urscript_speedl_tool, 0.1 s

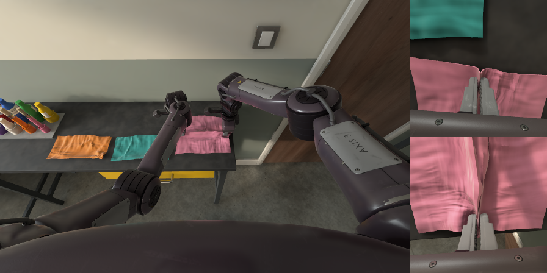R 96 695 463, 0 100 0, -1 0 100, 5. L -105 695 461, 0 100 0, -1 0 100, 4. Base. Head 0 57. Camera 1569, 0 85 53, 100 0 0

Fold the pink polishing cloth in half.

speedl(in_tool([-0.006, 0.005, -0.090, 0.00, 0.00, 0.00]), a=5) # right
rq_move(255) # right
speedl(in_tool([-0.009, 0.004, -0.087, 0.00, 0.00, 0.00]), a=5) # left
rq_move(255) # left
set_base([0.000, 0.000, 0.00])
set_head([0.00, 0.00])
